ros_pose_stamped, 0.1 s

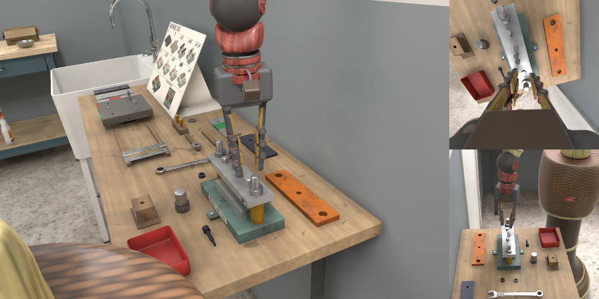R 513 -270 141, 1 -1 -100, 0 -100 1, 27. Camera -87 -155 483, 88 -11 -46, -16 -98 -8
pose: {position: {x: 0.5131, y: -0.2697, z: 0.1409}, orientation: {x: 1.000, y: 0.001, z: 0.003, w: 0.003}}
gripper: {position: 0.0272}

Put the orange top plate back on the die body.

pose: {position: {x: 0.5185, y: -0.2830, z: 0.1655}, orientation: {x: 1.000, y: 0.021, z: 0.003, w: 0.002}}
gripper: {position: 0.0672}
